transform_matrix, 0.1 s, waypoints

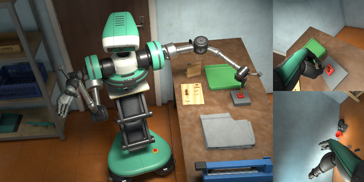R 515 -364 565, 96 23 17, 28 -88 -39, 96, tips 15 -12 123, 21 106 124, 4 106 125, -13 107 122, -28 104 102. L 263 733 136, 1 2 -100, 88 -48 0, 6, tips 16 -31 124, 16 -60 126, 6 -44 73, -10 -40 64, -21 -39 58. Base. Camera 1652 -223 1574, -74 13 -67, 25 96 -10
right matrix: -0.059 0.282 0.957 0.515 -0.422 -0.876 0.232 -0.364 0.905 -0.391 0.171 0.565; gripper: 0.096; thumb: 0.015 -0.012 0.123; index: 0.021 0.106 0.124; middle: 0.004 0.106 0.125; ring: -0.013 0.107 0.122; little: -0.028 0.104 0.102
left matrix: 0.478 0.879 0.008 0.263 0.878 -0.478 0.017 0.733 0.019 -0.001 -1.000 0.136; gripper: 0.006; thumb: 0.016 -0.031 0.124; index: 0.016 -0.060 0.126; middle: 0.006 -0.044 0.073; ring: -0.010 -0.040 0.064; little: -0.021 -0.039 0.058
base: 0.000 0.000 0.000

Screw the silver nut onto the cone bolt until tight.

right matrix: -0.057 0.288 0.956 0.514 -0.425 -0.873 0.238 -0.365 0.903 -0.393 0.172 0.565
left matrix: 0.966 0.257 0.007 0.261 0.257 -0.966 0.013 0.732 0.010 -0.011 -1.000 0.136; gripper: 0.000; thumb: 0.016 -0.043 0.121; index: 0.017 -0.047 0.122; middle: 0.006 -0.044 0.070; ring: -0.010 -0.040 0.061; little: -0.020 -0.039 0.055
